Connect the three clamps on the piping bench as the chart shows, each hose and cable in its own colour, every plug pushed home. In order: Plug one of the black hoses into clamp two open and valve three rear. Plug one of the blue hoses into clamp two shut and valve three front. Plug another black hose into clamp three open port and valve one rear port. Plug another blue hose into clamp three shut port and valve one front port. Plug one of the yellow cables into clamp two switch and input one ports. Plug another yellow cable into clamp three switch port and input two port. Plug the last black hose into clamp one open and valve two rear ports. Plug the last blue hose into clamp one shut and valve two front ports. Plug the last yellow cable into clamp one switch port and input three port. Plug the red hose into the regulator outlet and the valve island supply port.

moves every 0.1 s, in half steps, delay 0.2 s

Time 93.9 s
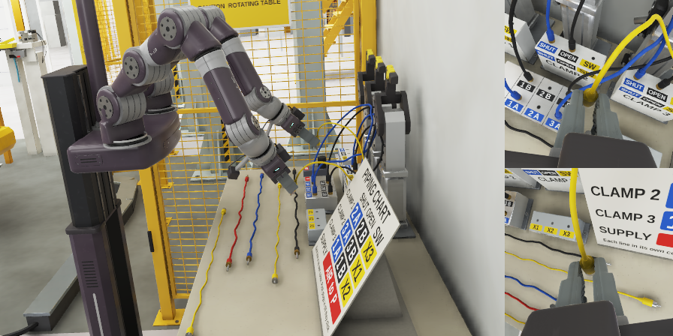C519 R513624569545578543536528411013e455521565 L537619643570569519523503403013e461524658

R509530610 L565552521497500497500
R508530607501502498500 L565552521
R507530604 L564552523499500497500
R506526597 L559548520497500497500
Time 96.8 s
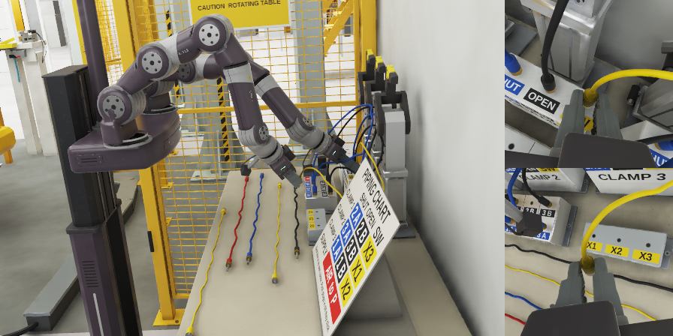C519 R518638615548576544534530411013e470528592 L566643649573565519526500403013e478558661

hold
L498500504
L498504504498500499500
L498508504
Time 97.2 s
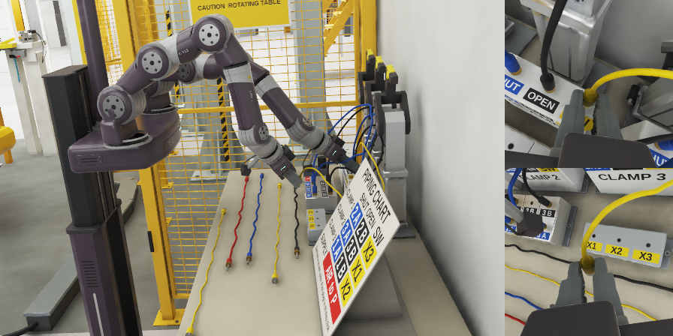C519 R518638615548576544534530411013e470528592 L566643649573565519526500403013e478558661

L497510503
L497512503
L497512503
L497514503
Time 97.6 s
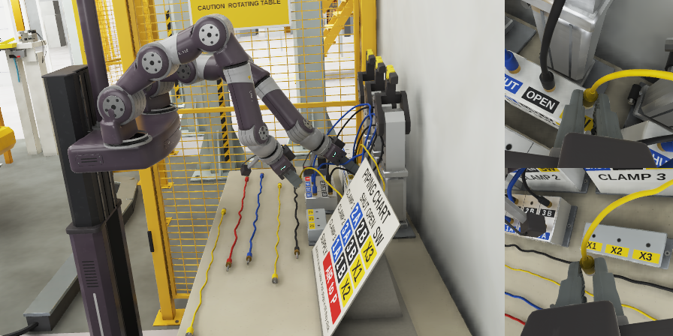C519 R518638615548576544534530411013e470528592 L567645649573565519526499403013e479560661

L497518503
L497520503
L497522503
L497520503
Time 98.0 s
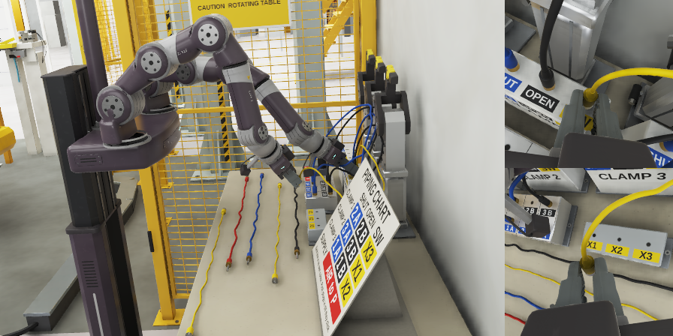C519 R518638615548576544534530411013e470528592 L567646649574564519526499403013e479562661

hold
L497508503
L497502503
hold
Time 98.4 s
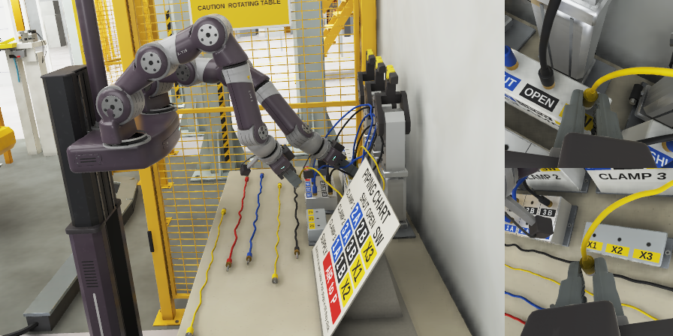C519 R518638615548576544534530411013e470528592 L567647649574564520526499403013e479563661

hold
hold
hold
L497502501499500502515
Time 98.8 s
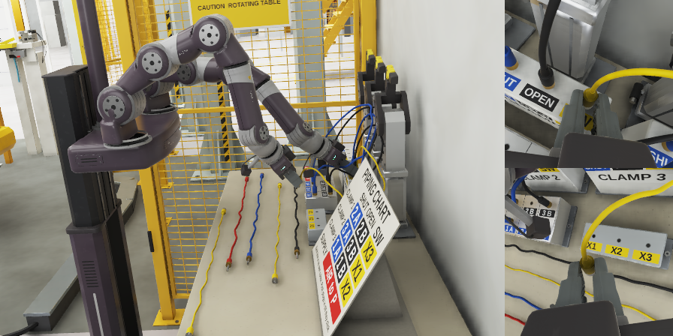C519 R518638615548576544534530411013e470528592 L567647649574565519526499403013e479562661

L497500501499500502511
hold
hold
hold
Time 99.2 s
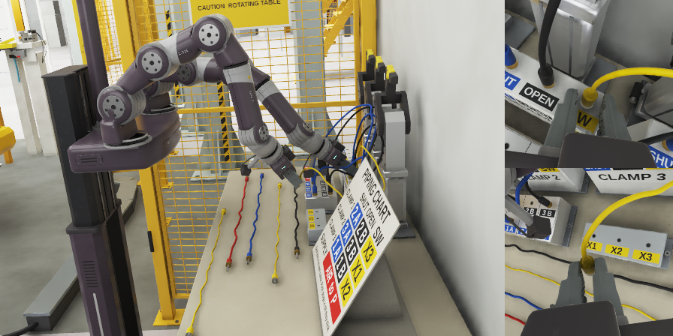C519 R518638615548576544534530411013e470528592 L567647649573565519526499403025e479562661

L493496501
L488494501
L481490498499502502500
L469482495499502506500
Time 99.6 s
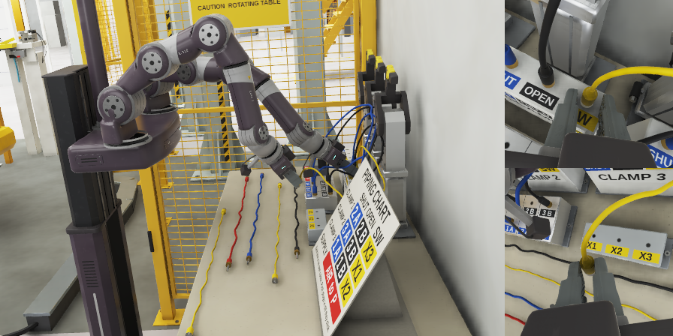C519 R518638615548576544534530411013e470528592 L566647649573566519526499403024e479561661

L448472489499500513500
L428460485495498520500
L416448481493498525500
L411444479494500528500
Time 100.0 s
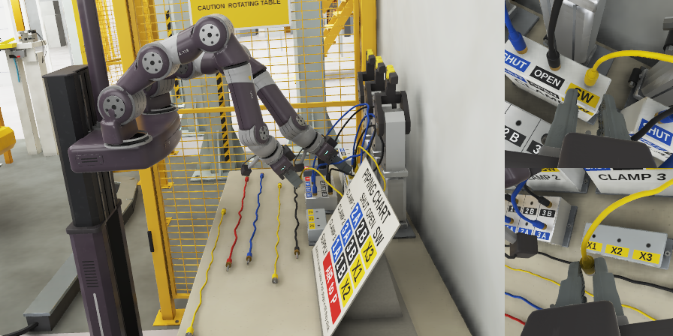C519 R518638615548576544534530411013e470528592 L557642647568571517525500403024e477553660

L406442479493500530500
L405444481493498530500
L407446486493498530500
L409450496494498528500
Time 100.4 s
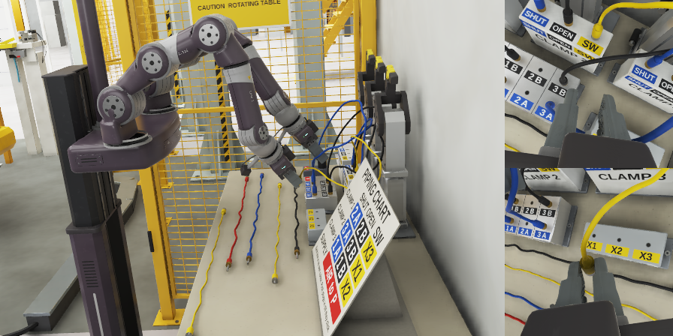C519 R518638615548576544534530411013e470528592 L538630642553584513525499403024e469533660

L417460519495500520500
L428472542497500512500
L450482543
L468490532
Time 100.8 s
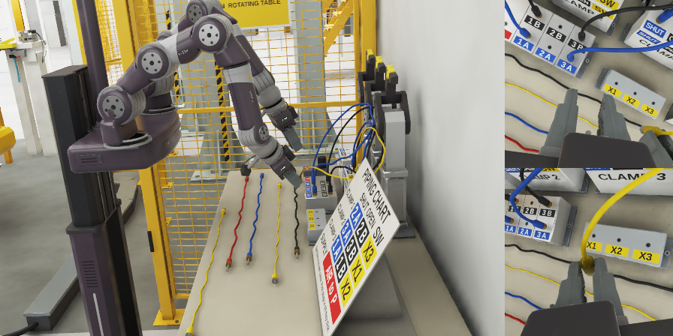C519 R518638615548576544534530411013e470528592 L522621642540591510525499403024e459517663

L484496517
hold
hold
hold
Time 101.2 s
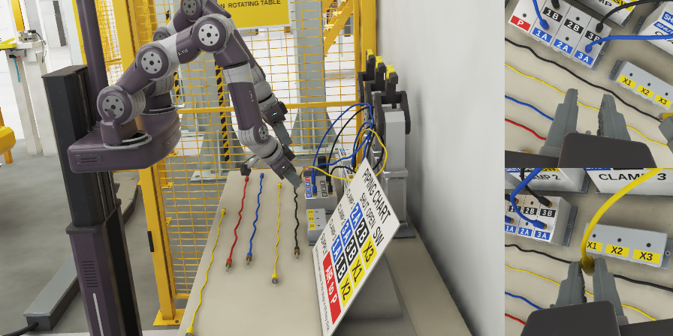C519 R518638615548576544534530411013e470528592 L514619648538592509525499403024e455512667

L497498503
hold
hold
hold
hold
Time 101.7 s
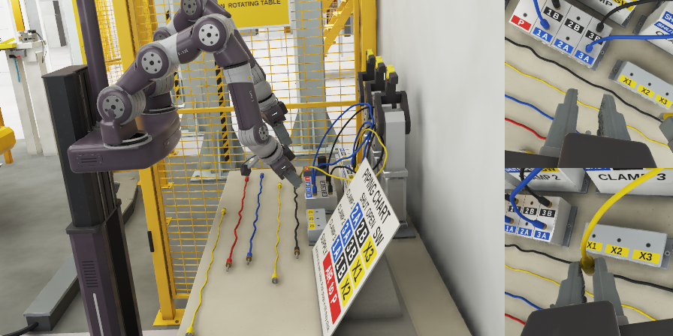C519 R518638615548576544534530411013e470528592 L514619649538592509525499403024e455512667

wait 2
R497498503
R497504507497500501500
R499510513493500501500
R502520521486500498500
R504530530479500497500
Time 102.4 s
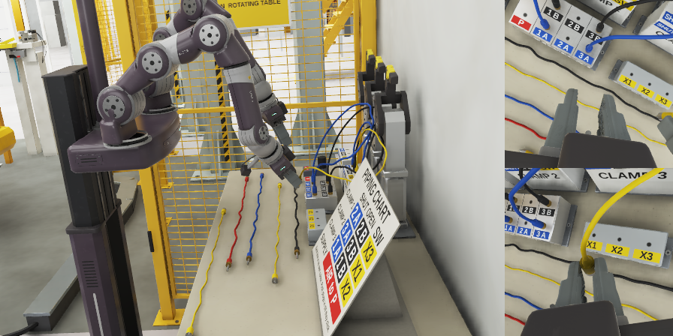C519 R518639615547577543534529410013e470528593 L514619648538592509526499403024e455512667

R510540535479500493500
R516546536482502487500
R527548532485502480500
R533546524490500474500
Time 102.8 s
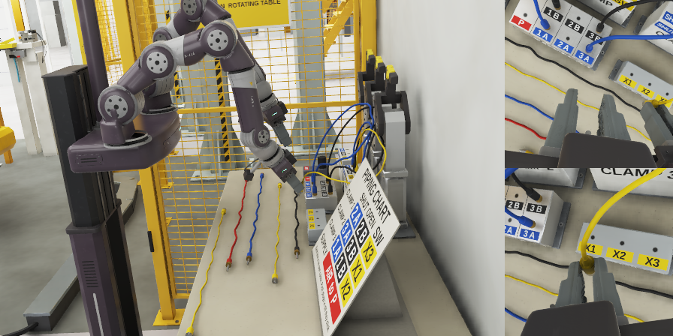C519 R520645621549580533534517408013e472532602 L514619649538592509526499403024e455512667

R534542518495500472500
R529532513498502475500
R520522509499502482500
R511512505499500488500
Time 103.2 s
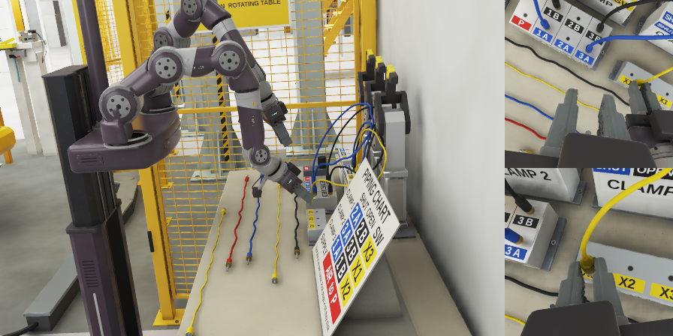C519 R528657627564572527535503407013e477546610 L514619649538592509525499403024e455512667

R503504503
hold
R497498501501500498500
hold
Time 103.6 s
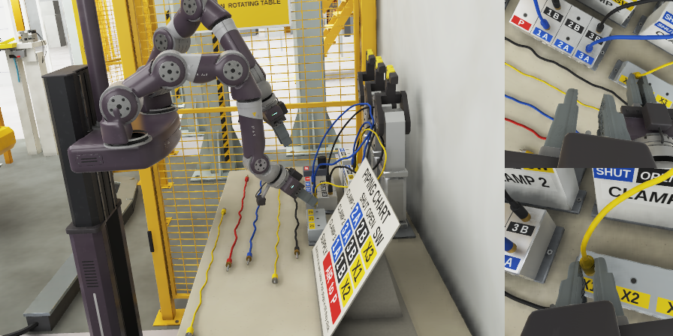C519 R531660628569567526535500406013e478553611 L514619649538592509525499403024e455512667

hold
R503500499501500498500
R505502498502500496500
R504504500
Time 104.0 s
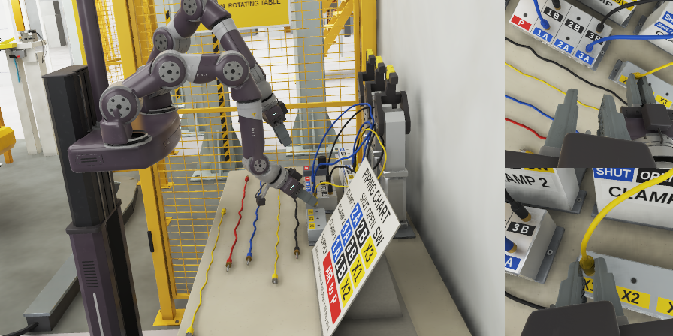C519 R531660628570567526535500406013e478553611 L514619649538592509526499403024e455512667

R500506500
R498508499
R497510501
R497512501
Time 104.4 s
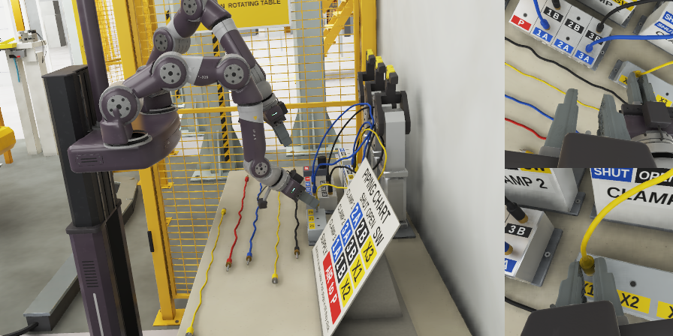C519 R532661628571565527535500406013e478555611 L514619649538592509525499403024e455512667

R497512501
R497514501
R497516501
R496518500
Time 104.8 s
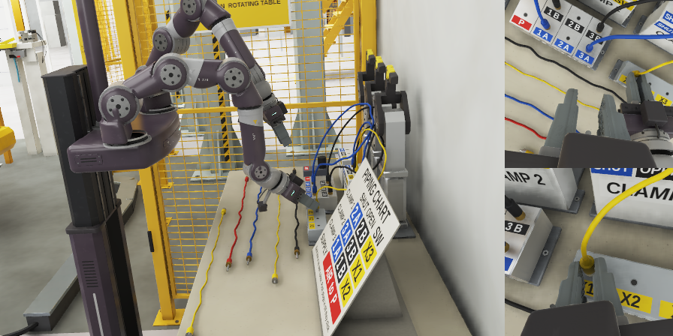C519 R532663628571565527535500406013e479558611 L514618649538592509525499403024e455512667

R496520500
hold
hold
R496508500
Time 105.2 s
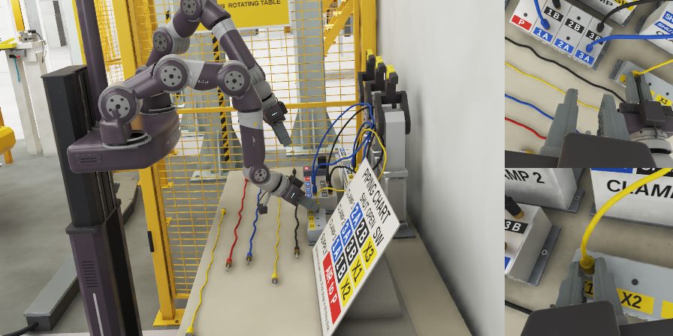C519 R532664628572564527535500406013e479560611 L514619649538592509526499403024e455512667

R497502501
R497500501
hold
hold
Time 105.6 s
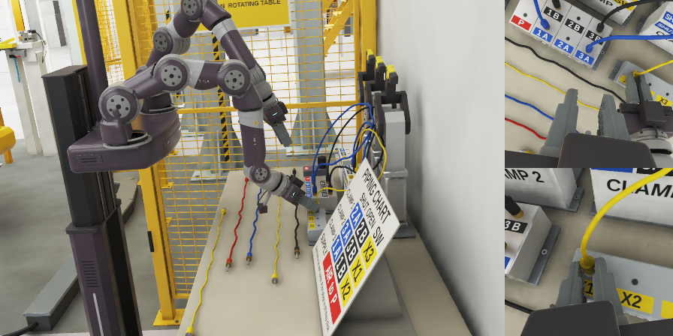C519 R532664628571565527535500406013e479559611 L514619649538592509526499403024e455512667

hold
R497500501499500502515 L493502501502502501500
R496500500499500502511 L488506501503506503500
R496498500 L482512501506514507500
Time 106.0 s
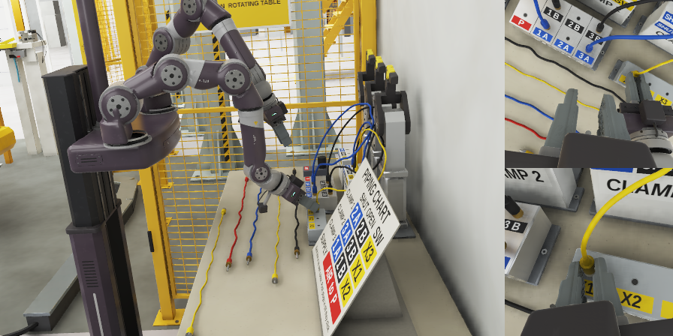C519 R532664628571565527535500406013e479559611 L514619649538592509525499403024e455512667

R494496499 L475518502507520510500
R486492496499500502500 L469522501500528509500
R479488493498500504500 L467526500495534506500
R471480491496500509500 L470524499488534501500
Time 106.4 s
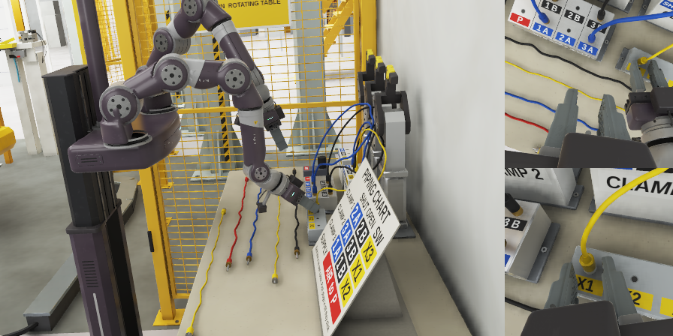C519 R531664627570566527535500406028e479558611 L510622648534594508513504401024e455512666

R464474488495500515500 L473522496482534496500
R460472482492498518500 L473520496482532496500
R456474476489496519500 L469520497486528498500
R454476470489494519500 L470520497486526496500
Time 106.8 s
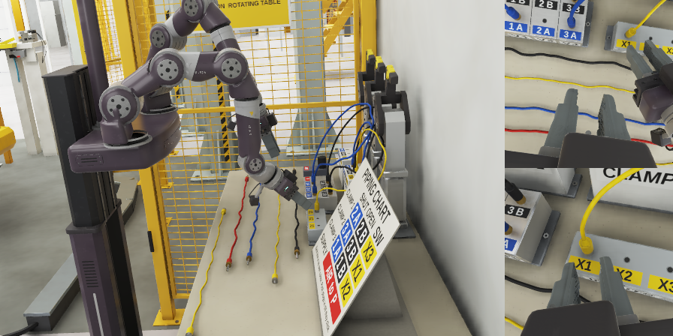C519 R525660625566571525535501406024e477551610 L505627648535594493489497401024e455513670

R453482454486490520500 L468524498490528498500
R448492437483486523500 L464528501494530499500
R446500425480480524500 L462530500498532505500
R445504418480476524500 L460528501502532510500
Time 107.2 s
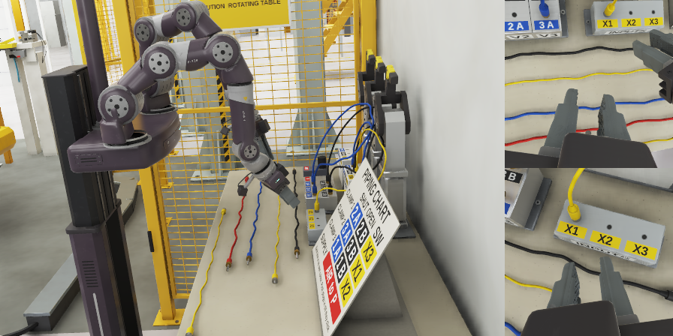C519 R515656618554582521540497408024e474540605 L499632647534591477468488406024e448520677

R446506416483476523500 L459528503509530515500
R445506418484476521500 L460528506515528516500
R446508416486476522500 L462530507521526512500
R448506417486476520500 L465528508526526505500
